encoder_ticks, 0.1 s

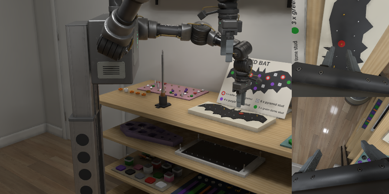R joints -27 142 34 98 -77 44 131, 477 -417 450, 0 0 -100, 0 100 0, 110. L joints 88 6 -116 47 -69 16 -84, 656 179 81, 0 0 -100, -62 -79 0, 32. Torso joints 780. Base. Camera 286 -1647 679, -6 95 -29, 100 6 -2
1743,3665,2435,3158,1169,2544,3534,110,3047,2121,723,2582,1268,2231,1092,32,780,0,0,2048

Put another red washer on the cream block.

1743,3667,2437,3159,1169,2545,3536,110,3069,2225,785,2735,1234,2161,1204,32,780,0,0,2048
